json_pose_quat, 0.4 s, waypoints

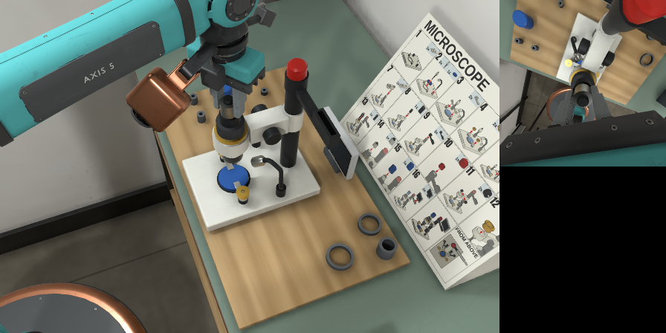R 528 268 255, 1 0 -100, 77 -64 1, 29. Camera 488 -284 864, 8 57 -82, 99 -14 -1
{"arm": {"position": [0.528, 0.268, 0.255], "rotation": [0.002, 0.906, 0.423, 0.002], "gripper": 0.029}}

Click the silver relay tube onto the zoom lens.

{"arm": {"position": [0.528, 0.268, 0.243], "gripper": 0.000}}
